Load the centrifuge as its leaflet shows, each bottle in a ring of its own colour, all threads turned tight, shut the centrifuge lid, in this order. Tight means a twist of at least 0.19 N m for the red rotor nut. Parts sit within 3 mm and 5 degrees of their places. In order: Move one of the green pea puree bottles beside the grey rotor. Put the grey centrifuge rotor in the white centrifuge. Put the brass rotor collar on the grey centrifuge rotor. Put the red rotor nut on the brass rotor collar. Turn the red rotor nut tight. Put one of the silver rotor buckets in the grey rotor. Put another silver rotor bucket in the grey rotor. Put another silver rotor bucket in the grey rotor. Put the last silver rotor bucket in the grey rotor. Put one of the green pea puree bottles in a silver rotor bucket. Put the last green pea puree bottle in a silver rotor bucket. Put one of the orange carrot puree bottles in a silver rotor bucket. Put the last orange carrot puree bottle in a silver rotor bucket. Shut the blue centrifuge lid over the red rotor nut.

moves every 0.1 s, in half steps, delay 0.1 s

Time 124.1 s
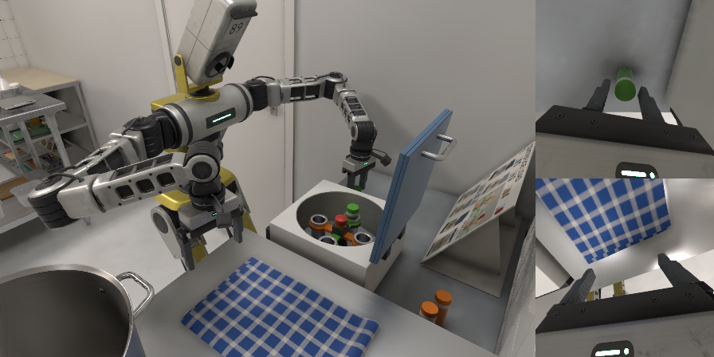C530 R469625390500600500425500434110e399588388 L570658498500600500422500438050e558588567

hold
hold
L500500500498502501460
L500500500498502501460
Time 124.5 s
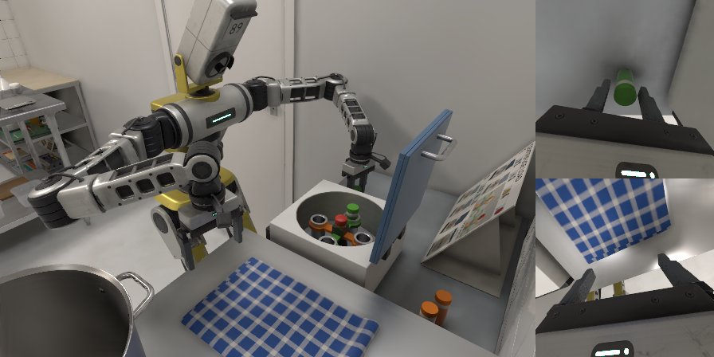C530 R469625390500600500425500434110e399588388 L570661498500600500422500438050e558589567

L500500500500500500465
hold
L500496500
L500482500
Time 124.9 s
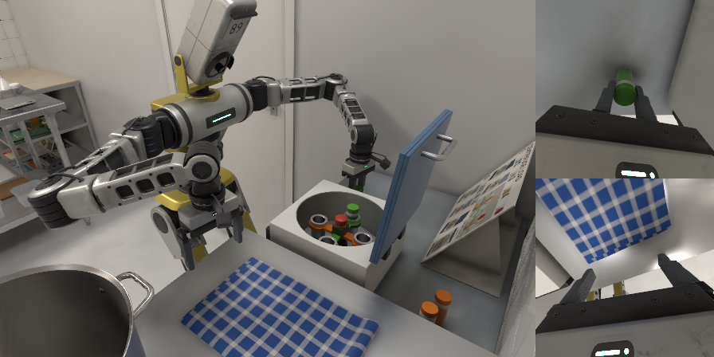C530 R469625390500600500425500434110e399588388 L570661498500600500421500438033e558589567

L499462496e499480498
L496438486500502500500
L491416472502504499500
L486400457502506499500
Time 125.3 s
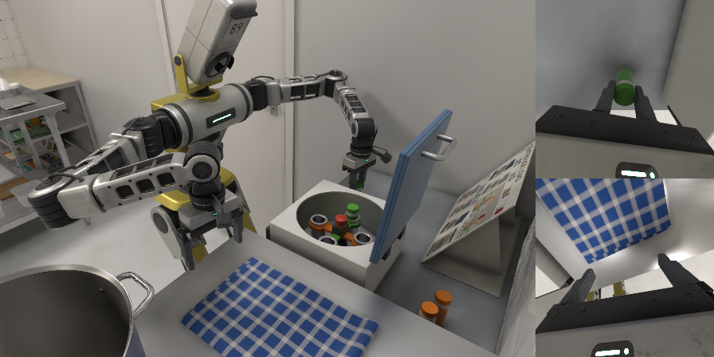C530 R469625390500600500424500434110e399588388 L570656497500600500421500438033e558585567

L481394446502508499500
L477396436503510501500e505452436
L471404428503510501500e502450424
L463422416502510499500e498456415
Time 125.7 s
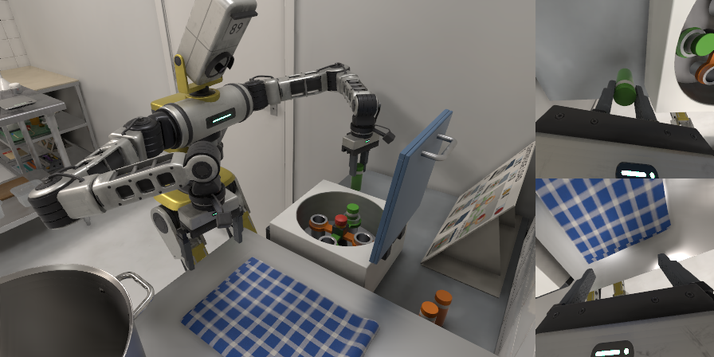C530 R469625390500600500424500434110e399588388 L566632486501600501418501443033e559577557

L457442406499510498500e494468408
L450466396499510498500e487476398
L444486391498510501500e481488392
L440500389498510501500e473494391
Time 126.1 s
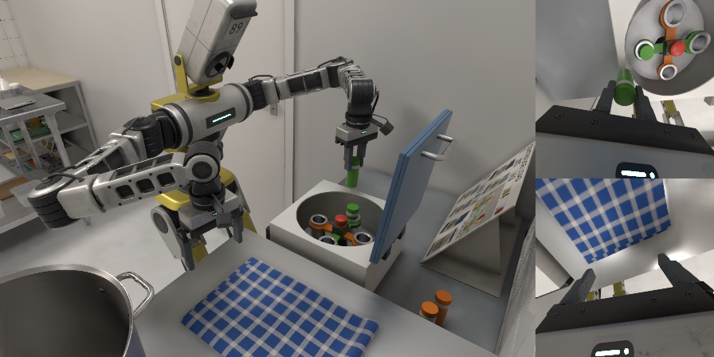C530 R469625390500600500425500434110e399588388 L556618466501600502414502450033e558569537

L441510390498508501500e465502394
L442520392498508501500e458512394
L444528395496508501500e453516401
L453538409496508501500e453522416
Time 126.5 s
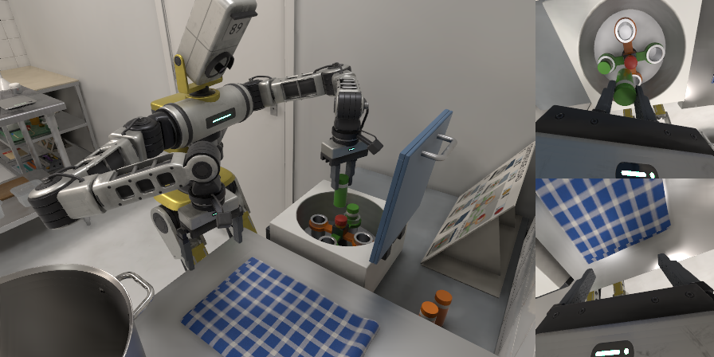C530 R469625390500600500424500434110e399588388 L543620442500600502410501456033e550570513

L467546428497506499500e459528431
L483544456499504498500e474528457
L494534480e488518479
L498520494498502501500e499508498
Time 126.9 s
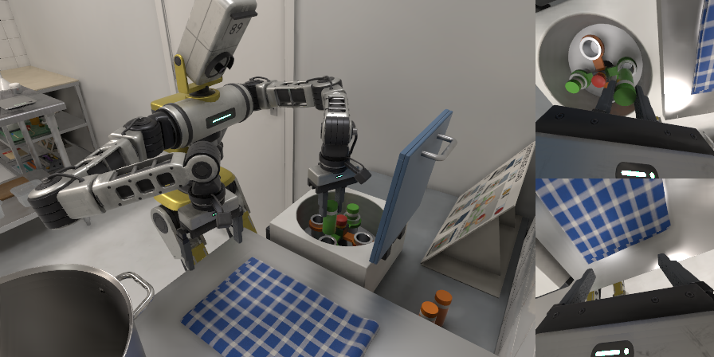C530 R469625390500600500424500434110e399588388 L535628426500600501408501460033e541575498

hold
hold
hold
hold
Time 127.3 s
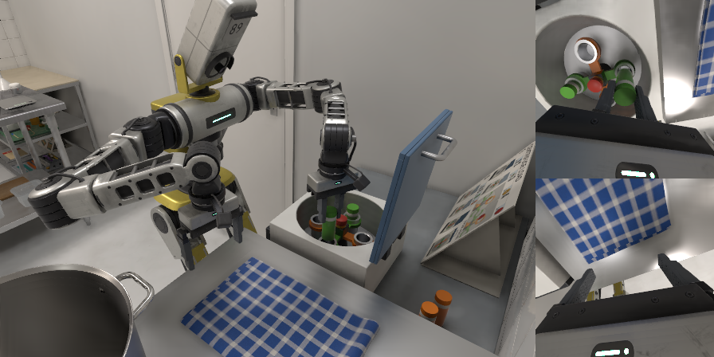C530 R469625390500600500424500434110e399589388 L535631426500600500408500461033e541576498

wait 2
L500512500
L501526502
L501536502
L500540500
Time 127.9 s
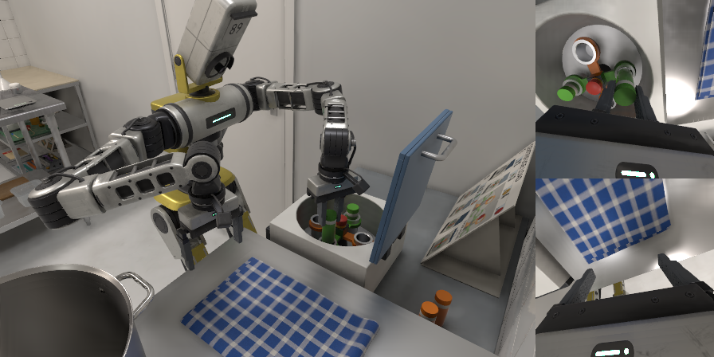C530 R469625390500600500424500434110e399589388 L535635426500600500408500461033e541577498

L500546500
L500550500
L500546500
L500536500
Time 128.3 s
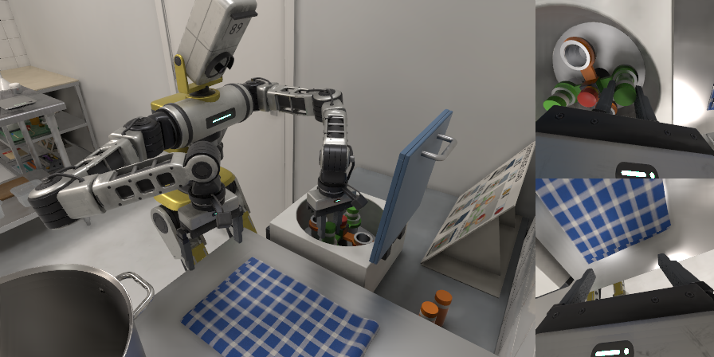C530 R469625390500600500424500434110e399589388 L535645426500600500408500461033e542583497

L500520500
hold
hold
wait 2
L500500500500500500513
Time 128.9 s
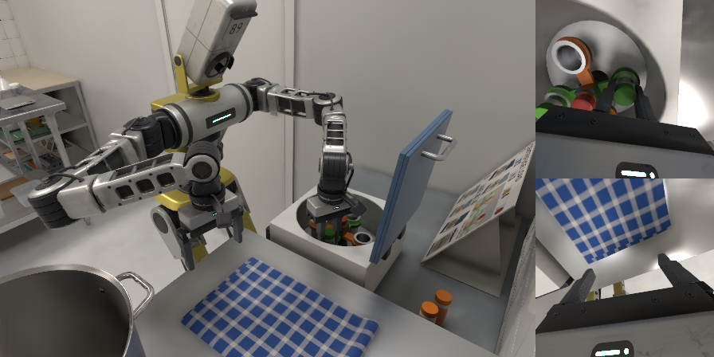C530 R469625390500600500425500434110e399589388 L535648426500600500408500461033e542585497

hold
hold
hold
R506500508500504500500 L500492500
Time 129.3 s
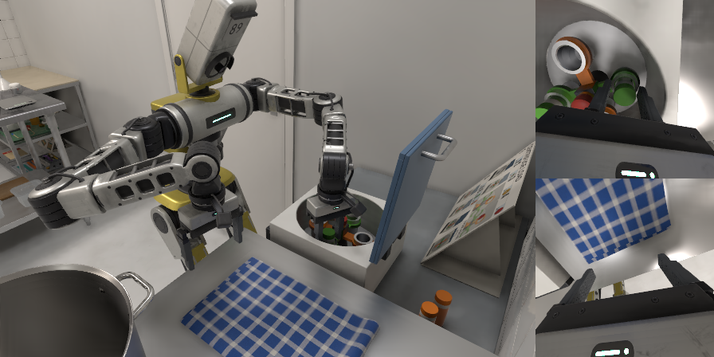C530 R469625390500600500424500434110e399589388 L535648426500600500408500461046e542585497

R517498522500510500500 L500476500
R536498543500520500500 L501460504
R553498565500532500500 L500450514502502499500e506464513
R564500582500540500500 L502446535500506500500
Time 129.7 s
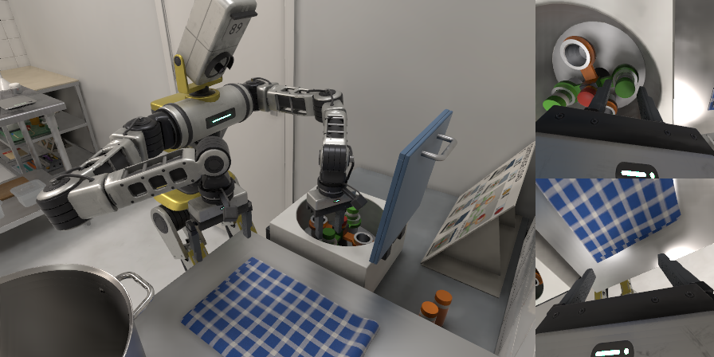C530 R474625396500600500418500443110e404589387 L535642426500600500408500461046e542583498

R574500593500544500500 L501444562500512500500
R575498594500546500500 L502446578501514502500
R569498586500542500500 L502452578501514502500
R554500567501534497500e569464514 L500460565500512500500
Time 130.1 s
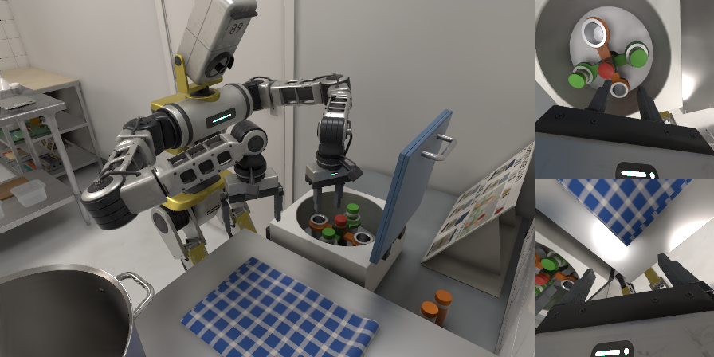C530 R490625416499600500404499473110e424588386 L536631440500600500405500469046e549575508

R538502549501524497500 L501470545500508500500
R521502527502514499500 L501482526
R509502511502506499500 L499494510501502502500
R503500501500502500500
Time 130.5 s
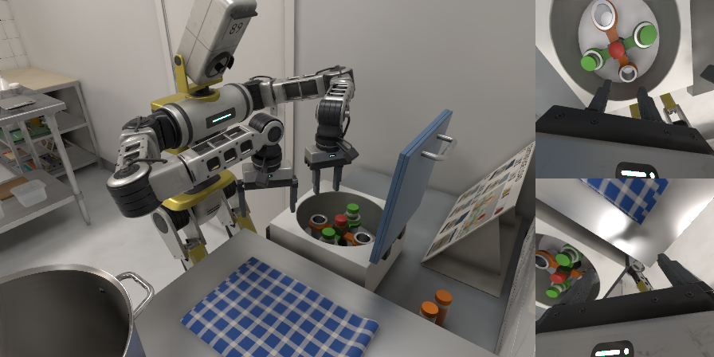C530 R497625425500600500401500488110e436584389 L536625448500600500404500474046e553572518

hold
hold
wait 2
L499500498
hold
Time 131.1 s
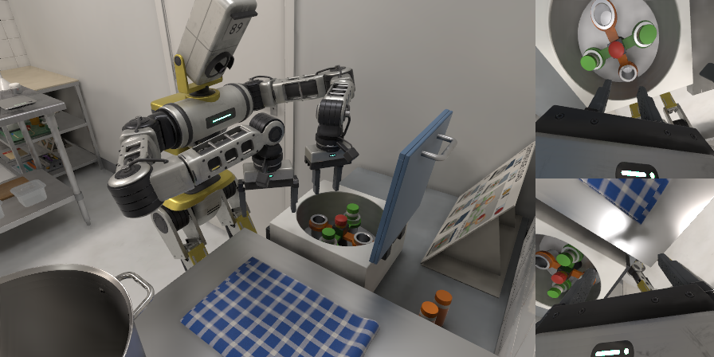C530 R497625425500600500401500488110e437584389 L536625448500600500403500474046e553572519

hold
hold
B500500502
B500500509
B500500520
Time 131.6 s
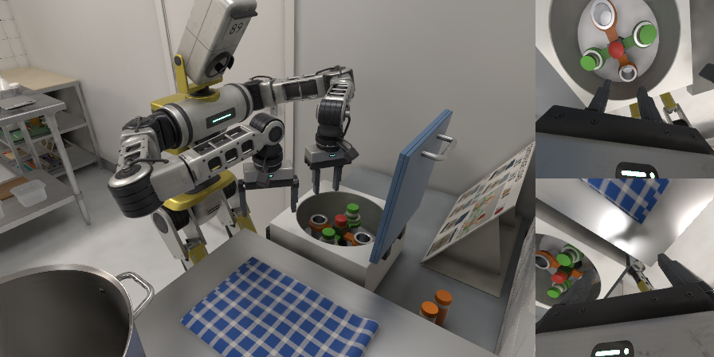C530 R497625425500600500401500488110e437584389 L536625448500600500403500474046e553572519

L501502502 B500500531
R501500502 B500500541
L501500502 B500500550
B500500558
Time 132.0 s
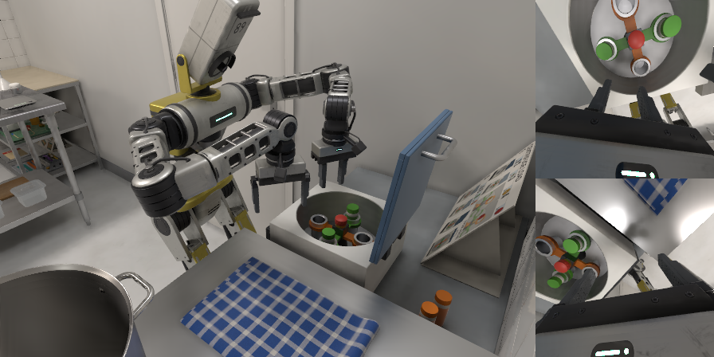C530 R506625431500600500403500478110e447584389 L542625459500600500407500464046e552572528

R501500502 B500500565
L501500502 B500500571
B500500575
B500500577
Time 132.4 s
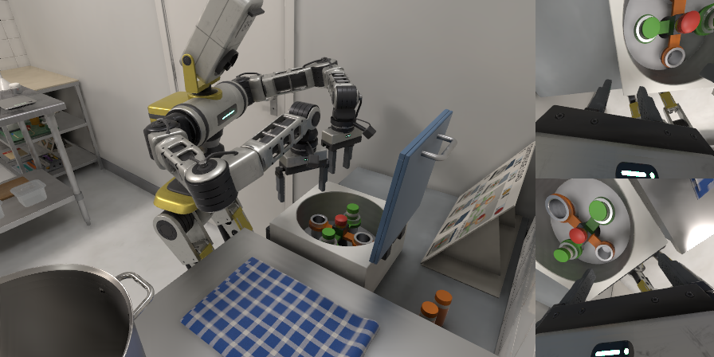C530 R521625446500600500409500459110e471584392 L551625480500600500416500446046e547572549

R500500500 B500500579
B500500579
B500500578
B500500575
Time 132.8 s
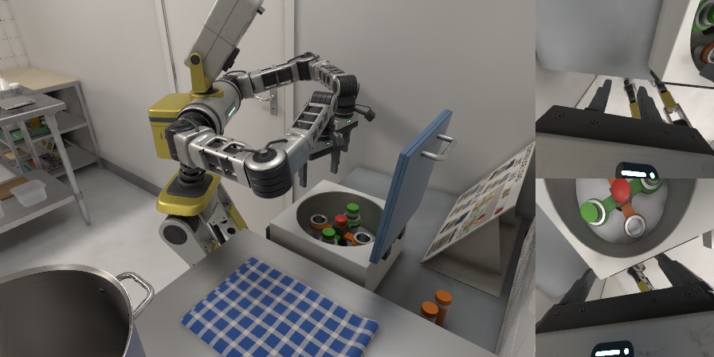C530 R534625467500600500421500438110e498584402 L555625507500600499431500427046e535572573

B500500571
B500500565
B500500558
B500500549
